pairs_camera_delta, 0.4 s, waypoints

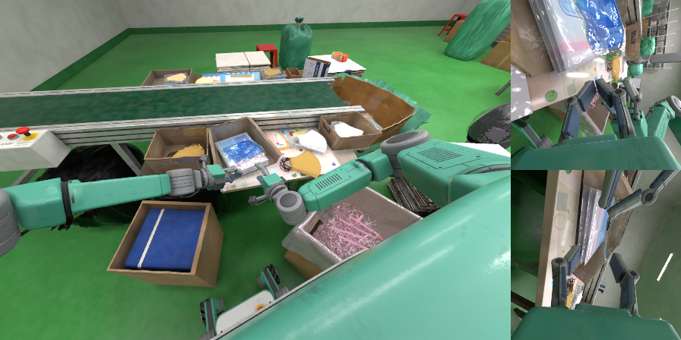R 15 6 652, -40 -47 79, -13 -82 -55, 50. L -63 13 651, 73 -10 67, 37 -77 -52, 3. Base. Head -25 50. Camera 1233, 0 -64 -77

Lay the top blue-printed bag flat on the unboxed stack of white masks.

R: position x=-16 y=-20 z=+10 rotation rx=+10.2 ry=-3.9 rz=+3.4 | L: position x=+0 y=+0 z=+0 grip=-3 | base forward=+0 left=+0 turn_left=+0.0
